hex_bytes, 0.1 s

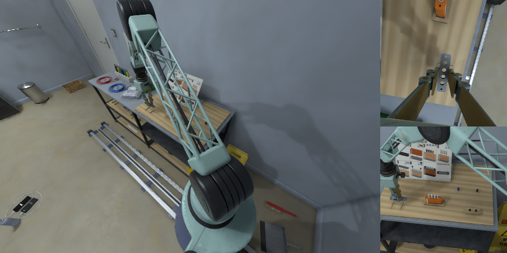R -377 745 941, -1 100 2, -57 1 -82, 27. Base. Camera 860, 0 75 66, 100 0 0

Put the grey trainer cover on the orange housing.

9417CD7B8802804815E08800800800
